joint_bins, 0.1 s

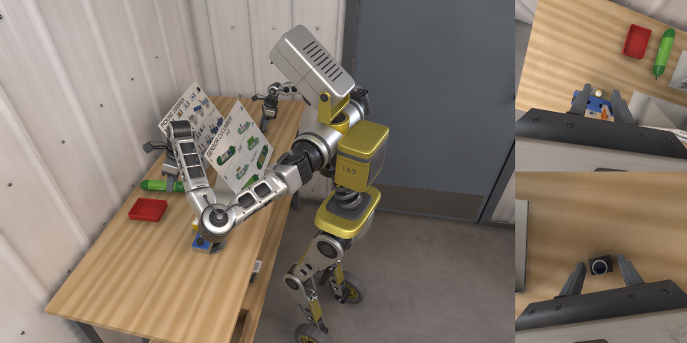R joints 71 49 -83 64 -88 60 -29, 581 -327 868, 26 23 -94, 66 -75 -1, 57. L joints 73 81 -43 114 -97 110 -126, 385 423 1131, 27 16 -95, 45 -89 -2, 38. Torso joints 438. Base. Camera -397 942 1883, 49 -60 -63, -81 -59 -7

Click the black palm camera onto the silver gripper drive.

127 127 128 127 128 127 127 133 128 128 128 128 128 128 128 88 128 128 128 128
